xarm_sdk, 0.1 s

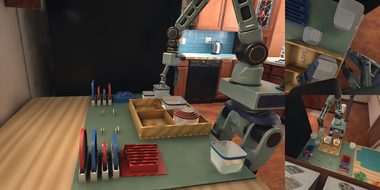R 359 -179 130, 1 1 -100, -82 -57 -1, 113. Base. Camera 718 786 408, -20 -93 -32, -98 19 4
arm.set_servo_cartesian([358.7, -179.2, 130.0, -179.4, 0.1, -55.1])
arm.set_gripper_position(694)
base.move(0.0, 0.0, 0.0)

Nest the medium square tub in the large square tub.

arm.set_servo_cartesian([357.8, -241.3, 128.8, -179.7, -0.3, -67.9])
